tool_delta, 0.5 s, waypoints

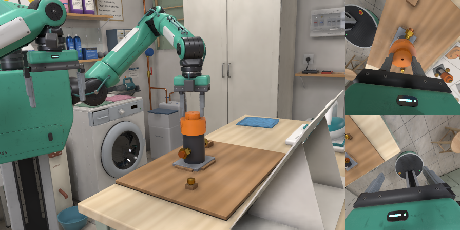R -296 122 746, 0 100 0, -84 0 -55, 110. L 57 223 962, 0 100 0, 96 0 -29, 50. Camera 413, -1 23 97, 100 5 0

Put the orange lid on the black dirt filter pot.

R500500500500500500500 L500500504500500508490
